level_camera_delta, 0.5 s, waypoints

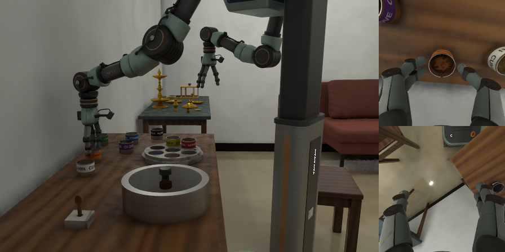R 96 139 1632, 0 100 0, -62 0 -78, 126, tips 0 -75 146, 12 74 147, -12 74 147. L -347 321 1136, 0 100 1, 1 1 -100, 62, tips 0 40 145, 12 -39 146, -12 -39 147. Base. Camera 373, 0 21 98, 100 1 0

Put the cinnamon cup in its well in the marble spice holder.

R500500500500500500500 L499509500500500500501t500500500i500499500m500499500 B500500500
